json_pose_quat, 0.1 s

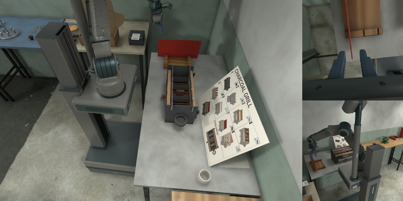R 303 438 226, 26 -1 -97, 1 -100 1, 26. Base. Camera 373 -680 857, -8 63 -77, 99 12 0
{"arm": {"position": [0.303, 0.438, 0.226], "rotation": [0.004, 0.991, 0.003, 0.131], "gripper": 0.026}, "base": [0.000, 0.000, 0.000]}

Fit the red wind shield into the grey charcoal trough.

{"arm": {"position": [0.302, 0.446, 0.225], "rotation": [-0.001, 0.991, 0.017, 0.130]}}
